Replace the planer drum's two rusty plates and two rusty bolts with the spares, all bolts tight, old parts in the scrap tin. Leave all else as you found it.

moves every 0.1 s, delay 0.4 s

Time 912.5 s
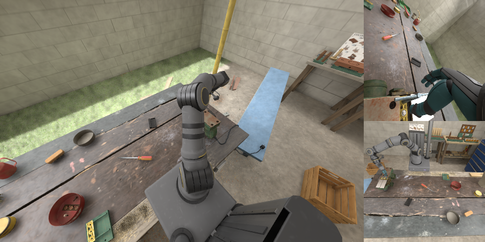C551 R524635393500600501402500519053t513506605i520572605m505572605e509565328 E462552

R500500500500503500500
R499500501500516500500
R499500501500532500500e488484482
R498500501500546500500
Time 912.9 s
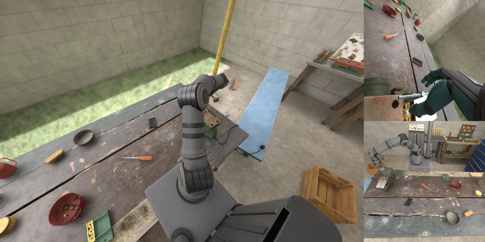C551 R524638393500600500402500519053t513506605i520572605m505572605e509566329 E462552

R498499500500553500500
R498499500500556500500
R499499501500557501500e482476463
R499500501500557501500
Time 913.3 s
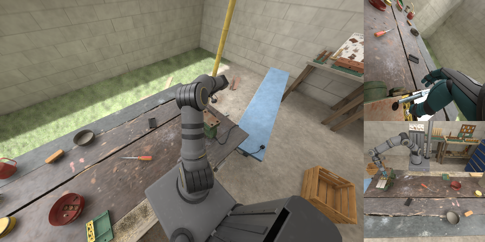C551 R523638393500600500407500536053t513506605i520572605m505572605e508564327 E462552

R499500501500557500500
R499500501500557500500
R500500501500557499500m500499500e464500478
R500500502501557499500
